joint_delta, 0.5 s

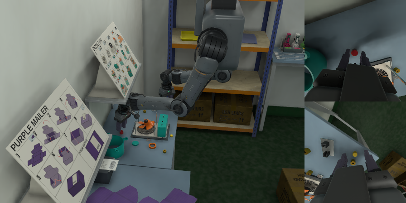R joints -22 -6 9 105 13 -82 21, 285 -296 29, 0 0 -100, -70 -71 0, 54. L joints 15 -7 -22 66 -1 -71 -3, 517 35 42, 18 -9 -98, -45 -89 0, 34. Torso joints 600. Base. Camera 101 1527 1134, 13 -85 -51, -99 -15 0

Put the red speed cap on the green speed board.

R500500499500501500501500 L504498501481499516500500 B500500500
